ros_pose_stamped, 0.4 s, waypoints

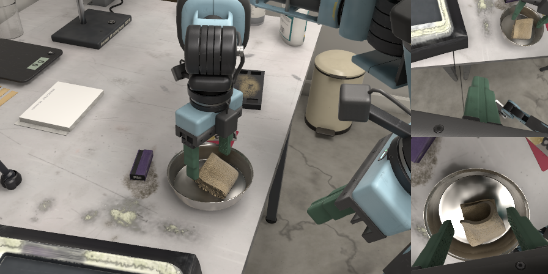R 388 -298 60, 0 0 -100, -92 -38 0, 73. L 390 -23 207, 26 -51 -82, -89 -45 0, 0. Camera 647 211 567, -35 -70 -63, -90 44 1
right_pose: {position: {x: 0.3881, y: -0.2982, z: 0.0605}, orientation: {x: 0.832, y: -0.555, z: 0.001, w: 0.002}}
right_gripper: {position: 0.0732}
left_pose: {position: {x: 0.3897, y: -0.0233, z: 0.2071}, orientation: {x: 0.814, y: -0.500, z: 0.253, w: 0.156}}
left_gripper: {position: 0.0000}

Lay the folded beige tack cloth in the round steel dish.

right_pose: {position: {x: 0.3880, y: -0.2983, z: 0.0765}, orientation: {x: 0.832, y: -0.554, z: 0.000, w: 0.003}}
right_gripper: {position: 0.0765}
left_pose: {position: {x: 0.3897, y: -0.0235, z: 0.2070}, orientation: {x: 0.814, y: -0.500, z: 0.253, w: 0.156}}
